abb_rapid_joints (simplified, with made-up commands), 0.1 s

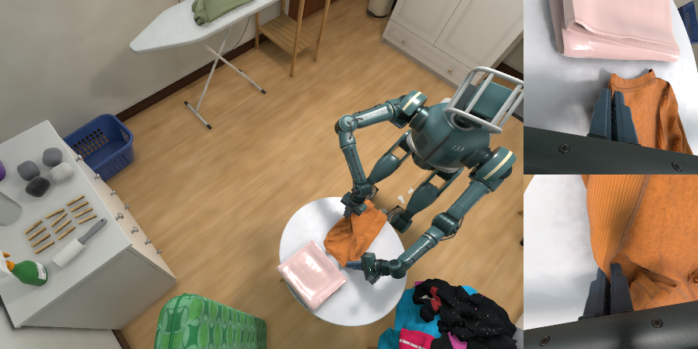R joints 89 27 -106 90 79 -65 67, 528 -89 737, 22 7 -97, 0 100 8, 4. L joints 61 3 -20 29 60 -63 160, 706 75 736, 37 -64 -68, -39 -77 51, 3. Torso joints 260. Base. Camera 1215 -14 2134, -34 -33 -88, -73 68 2
T_ROB_R: MoveAbsJ [88.8,26.9,-105.7,89.7,78.8,-64.7,67.4], v10, fine, tool0;
T_ROB_R: g_MoveTo 3.5;
T_ROB_L: MoveAbsJ [61.3,2.8,-19.9,29.1,59.9,-62.7,159.8], v10, fine, tool0;
T_ROB_L: g_MoveTo 2.8;
Set_torso [259.7];
Set_base [0.0,0.0,0.0];

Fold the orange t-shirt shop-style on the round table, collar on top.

T_ROB_R: MoveAbsJ [87.8,33.0,-103.2,92.3,81.3,-60.7,63.4], v300, fine, tool0;
T_ROB_R: g_MoveTo 0.0;
T_ROB_L: MoveAbsJ [61.3,2.8,-19.9,29.1,59.8,-62.6,160.0], v10, fine, tool0;
T_ROB_L: g_MoveTo 0.0;
Set_base [-0.2,0.0,0.0];
